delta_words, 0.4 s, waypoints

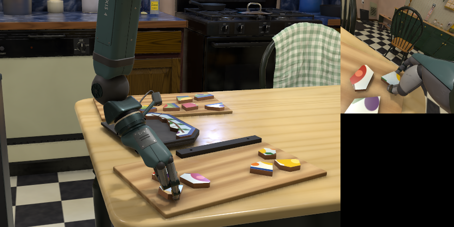R 7 423 863, 30 94 14, 42 0 -91, 24, tips 15 19 124, 15 73 126, 7 44 65. Base. Camera 1198, 1 29 96, 100 -2 0

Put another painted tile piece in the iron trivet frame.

R left 1 up 49 away 13 tipnear 2 ccw 10 tipleft 7 close 15t501506499i501494499m500500500 B500500500
